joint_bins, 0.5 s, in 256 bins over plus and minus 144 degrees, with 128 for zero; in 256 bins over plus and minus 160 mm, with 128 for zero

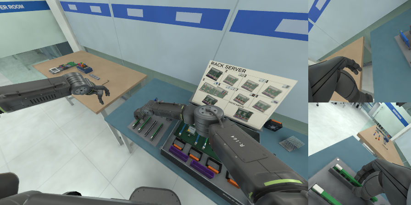R joints 72 -2 -106 58 77 -31 7, 543 146 29, 0 0 -100, 50 87 0, 14, tips 12 26 105, 20 52 105, 5 52 106, -8 33 55, -18 33 50. L joints 108 70 -118 108 64 -50 50, 546 331 216, 0 0 -100, -100 -1 0, 58, tips 13 -4 105, 20 -75 105, 6 -74 105, -8 -34 56, -18 -33 50. Torso joints 771. Base. Camera 135 9 636, 69 5 -72, 8 -100 0

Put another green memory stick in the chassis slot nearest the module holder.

128 128 128 128 128 128 128 0 128 134 128 128 120 128 128 123 128 128 128 128 128 128 128 128 128 128 128 128 128 128 183 128 128 128 128 128 128 128 128 128 128 128 128 128 128 128 128 128 128 128
